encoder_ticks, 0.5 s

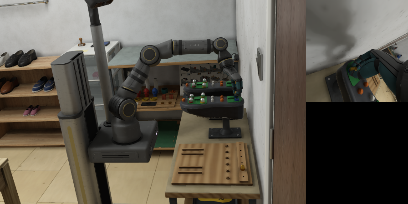R joints -47 35 -48 68 -9 73 71, 566 53 194, 0 1 -100, 48 -88 -1, 11, tips 13 27 105, 20 50 106, 5 50 105. Torso joints 404. Base. Camera 515 -1448 790, -20 90 -38, 98 17 -11
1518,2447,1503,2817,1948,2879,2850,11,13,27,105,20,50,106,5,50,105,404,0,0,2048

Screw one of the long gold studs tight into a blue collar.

1537,2274,1581,3015,1929,2613,2509,19,13,24,105,21,54,106,5,54,105,404,0,0,2048
